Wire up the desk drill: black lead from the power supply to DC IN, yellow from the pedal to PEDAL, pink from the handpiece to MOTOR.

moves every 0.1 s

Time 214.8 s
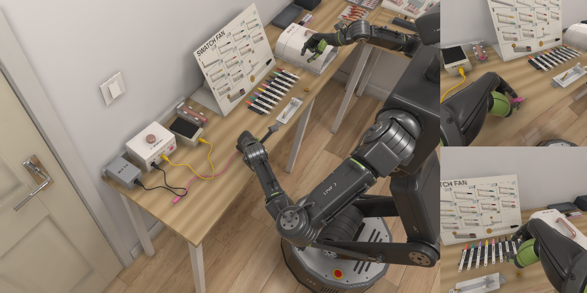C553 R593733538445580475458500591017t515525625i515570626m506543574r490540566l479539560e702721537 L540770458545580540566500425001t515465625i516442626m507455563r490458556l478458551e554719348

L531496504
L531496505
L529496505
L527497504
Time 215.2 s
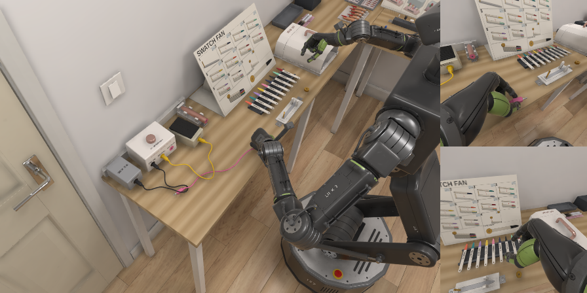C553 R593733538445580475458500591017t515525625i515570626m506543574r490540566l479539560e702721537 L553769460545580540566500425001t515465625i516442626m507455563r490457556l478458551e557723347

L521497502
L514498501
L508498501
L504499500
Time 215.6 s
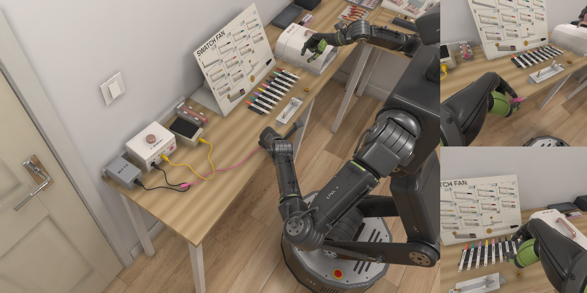C553 R593733538445580475458500591017t515525625i515570626m506543574r490540566l479539560e702721537 L560769461545580539566500425001t515465625i516442626m507455563r490457556l478458551e559725347

hold
hold
hold
hold
L502498496500501500500
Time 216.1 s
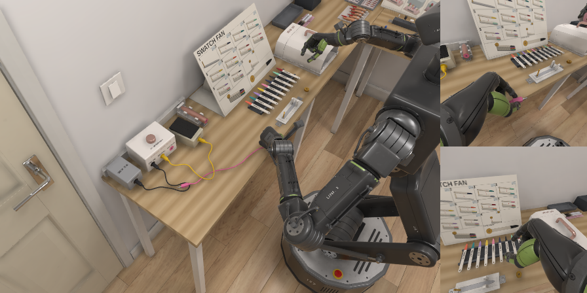C553 R593733538445580475458500591017t515525625i515570626m506543574r490540566l479539560e702721537 L560769461545580539566500425001t515465625i516442626m507455563r490457556l478458551e559725347

L505497490500503500500
L509496482500506500500
L512495476500508500500
L515493470500511500500t502491497
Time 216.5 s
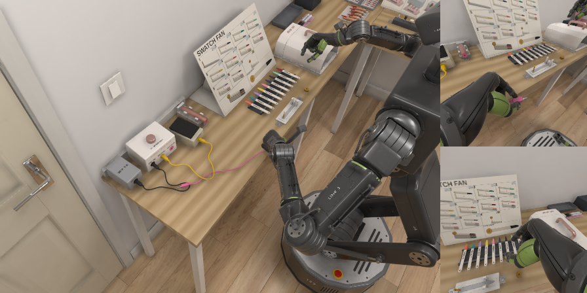C553 R593733538445580475458500591017t515525625i515570626m506543574r490540566l479539560e702721537 L563768455548580536561500421001t515465625i516442626m507455563r490457556l478458551e558718341

L516492467500512500500
L516491468501512500500t502490497
L518492469501512499500t502489496i502511496
L519493473500511499500t502487496i502513496
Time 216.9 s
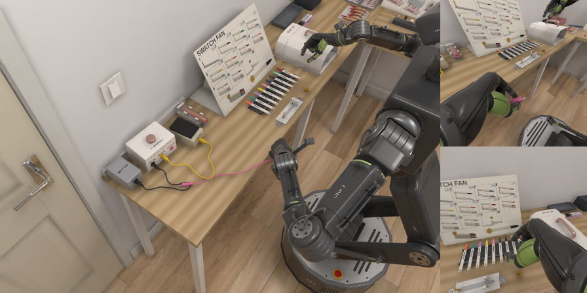C553 R593733538445580475458500591017t515525625i515570626m506543574r490540566l479539560e702721537 L570764439553580527545501411001t515464624i516442626m507455563r490457556l478458551e557703332

L520493477500510500500t502489496i502511496
L521493480500510500500t502492498i501509498
L522493482500509499500
L521493484500508499500
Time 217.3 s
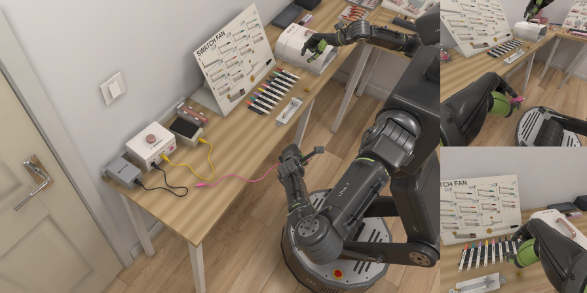C553 R593733538445580475458500591017t515525625i515570626m506543574r490540566l479539560e702721537 L579762430557580520532501405001t516464624i516442626m507455563r490457556l478458551e559694328

L517494487500507500500i502509497
L512496491500505500500
L508498494500503500500
L505498497500502499500
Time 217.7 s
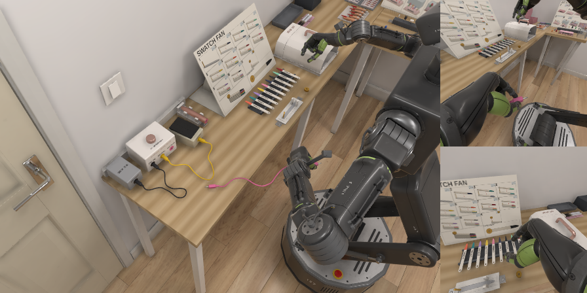C553 R593733538445580475458500591017t515525625i515570626m506543574r490540566l479539560e702721537 L584760426558580516525501403001t516464625i516442626m507455563r490457556l478458551e559690327

hold
hold
hold
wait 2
L500500500
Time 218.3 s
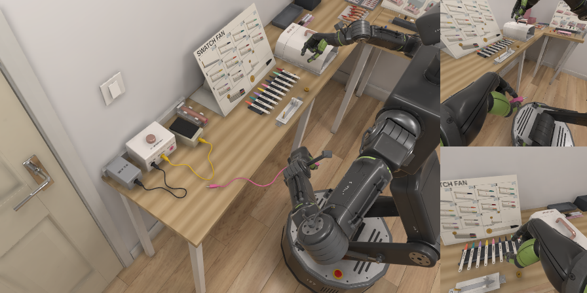C553 R593733538445580475458500591017t515525625i515570626m506543574r490540566l479539560e702721537 L585760425559580515524500403001t516464625i516442626m507455563r490457556l478458551e559689327

L499500500
hold
hold
hold
L499498503500498501500
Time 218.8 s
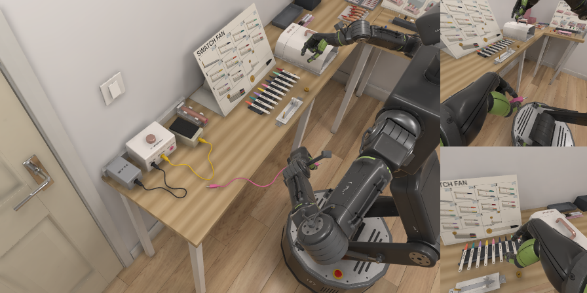C553 R593733538445580475458500591017t515525625i515570626m506543574r490540566l479539560e702721537 L585760425559580515524500403001t516464625i516442626m507455563r490457556l478458551e559690327

L496497506500495501500
L492496510499490500500
L487495515499486500500
L484494520500483500500
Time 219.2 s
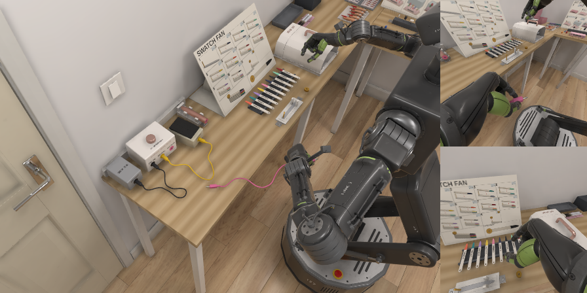C553 R593733538445580475458500591017t515525625i515570626m506543574r490540566l479539560e702721537 L582759429557580520534500406001t516464625i516442626m507455563r490457556l478458551e559691327

L482493523500481500500
L481493523500480500500t500491497i501510497
L481493523500480501500i501509497
L481493524501480501500t500490497i501511496
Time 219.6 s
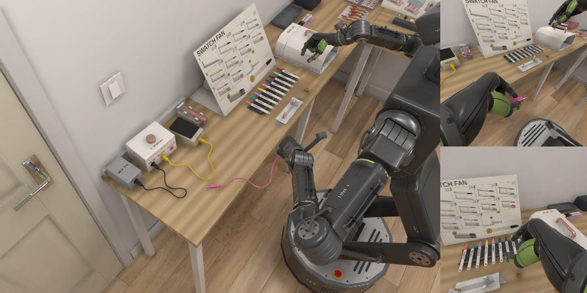C553 R593733538445580475458500591017t515525625i515570626m506543574r490540566l479539560e702721537 L573756440548580536561500421001t516464624i516442626m507455563r490457556l478458551e559699330

L481493524501480501500t501488496i502513495
L481493523500479500500t501486496i502514495
L481492523500479500500t502485495i503516494
L481493523500480501500t502483494i503517493
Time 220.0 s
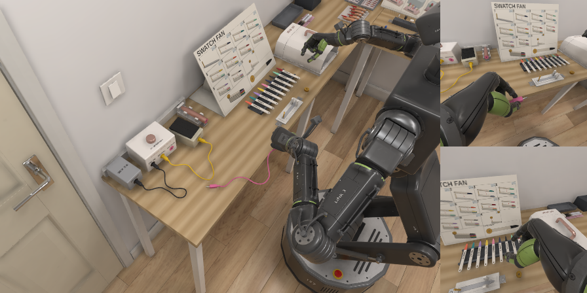C553 R593733538445580475458500591017t515525625i515570626m506543574r490540566l479539560e702721537 L565753451535580549581500442000t516464624i516442626m507455563r490457556l478458551e561716336

L480493522500480501500t502482494i503518493m500500499
L479494520500480500500e503534533
L477495517500481500500
L475497515500481500500t501485495i502515494
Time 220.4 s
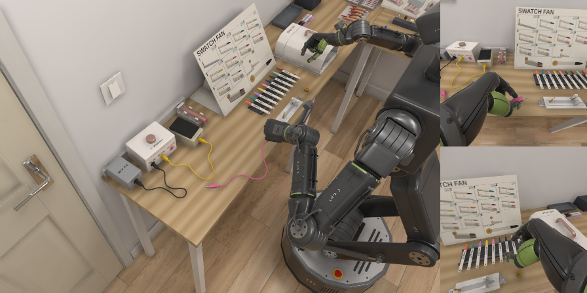C553 R593733538445580475458500591017t515525625i515570626m506543574r490540566l479539560e702721537 L555751460519580557595500468000t516464625i517442626m507455562r490457556l478458551e563731350

L474497513500480500500t501491497i501511497r499499499
L474496513500480501500i501510497
L474497513499481501500t501490497i501512496
L474497513499481500500t501488496i502514495e498512537
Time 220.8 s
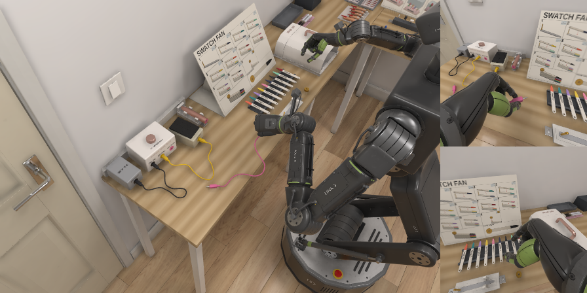C553 R593733538445580475458500591017t515525625i515570626m506543574r490540566l479539560e702721537 L543750467502580560600500497001t516464625i516442626m507455562r489457556l478458551e564740365

L474497513500481500500t502486495i503515494e497509537
L473500511500480501500t501487496i502513495e500508535
L473503509500480501500t501492497i501508497e502507533
L474506507500481501500t501491497i501509497e502505530
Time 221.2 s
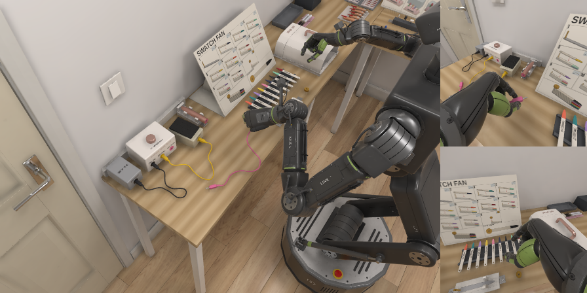C553 R593733538445580475458500591017t515525625i515570626m506543574r490540566l479539560e702721537 L530750472485580558597500526001t516464624i516442626m507455562r489457556l478458551e564744380

L474510505500481500500t501489496i502511496e503504527
L473512504500480500500t501491497i502510497e503502527
L473512504500480501500i501509497e502500527
L474513504500481501500t501490497i502511497
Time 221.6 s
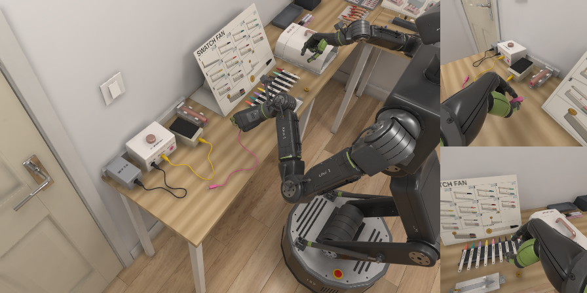C553 R593733538445580475458500591017t515525625i515570626m506543574r490540566l479539560e702721537 L518756474468580551585500552001t516464624i516442626m507455562r489457556l478458551e565745392

L474514504500481500500t500492498i501509497
L475515504500481500500t501490497i502511496
L477515504500481501500t501488496i502512495
L481515503500484501500t501486495i502513495
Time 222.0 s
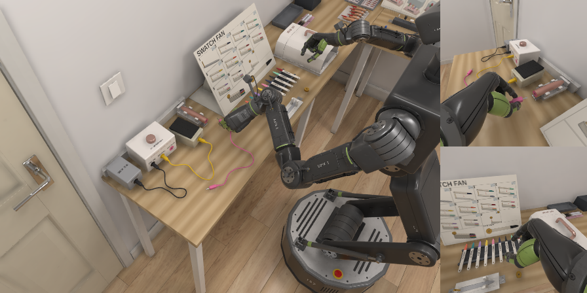C553 R593733538445580475458500591017t515525625i515570626m506543574r490540566l479539560e702721537 L506762476455580540567501574001t516465624i516443626m507455562r489457556l478458551e567743405

L484514503501488500500t501484495i502515495
L488511503501493500500t502483494i503517494
L492509502500497500500t502482494i503518493
L495506502t502485495i503516494
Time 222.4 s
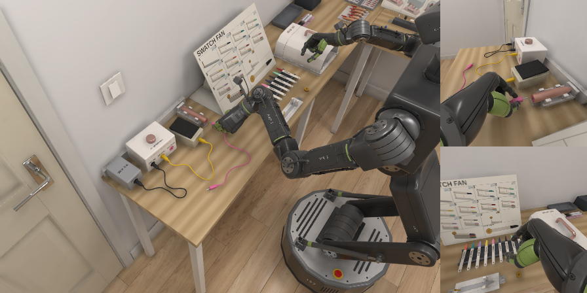C553 R593733538445580475458500591017t515525625i515570626m506543574r490540566l479539560e702721537 L500768478451580534557500582000t516464624i516442626m507455562r489457556l478458551e567741412

L496504502t501491497i501511496
L497501501t501492498i502509497
Li501509497m500500501
L500499499r500500501
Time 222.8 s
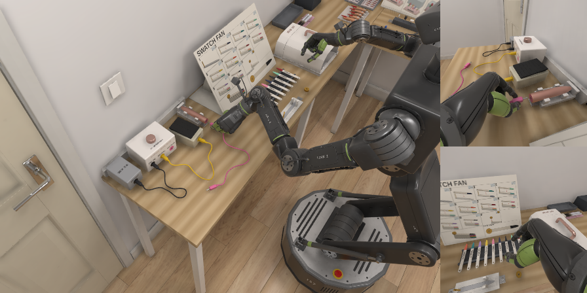C553 R593733538445580475458500591017t515525625i515570626m506543574r490540566l479539560e702721537 L499769479451580534557500582001t516465625i516442626m507455562r489457556l478458551e567741413

hold
hold
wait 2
L500498498
hold
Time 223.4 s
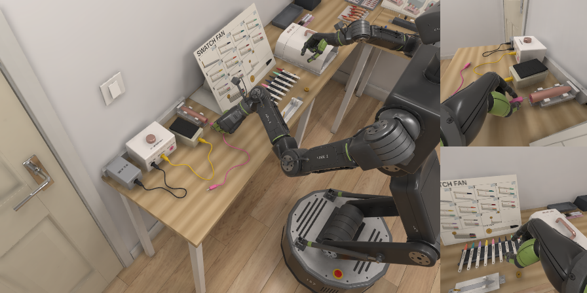C553 R593733538445580475458500591017t515525625i515570626m506543574r490540566l479539560e702721537 L499769479451580534558500582001t516465625i516442626m507455563r490457557l478458551e567741413

hold
hold
L500500500
L500501501
L499500502
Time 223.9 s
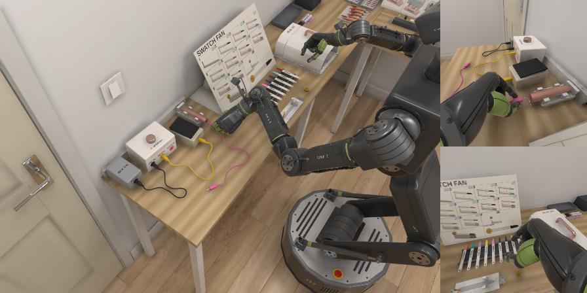C553 R593733538445580475458500591017t515525625i515570626m506543574r490540566l479539560e702721537 L499770479451580534557500582001t516465625i516442626m507455563r490457557l478458551e567740413

L498499502
L497499502
L497499502
L497499502
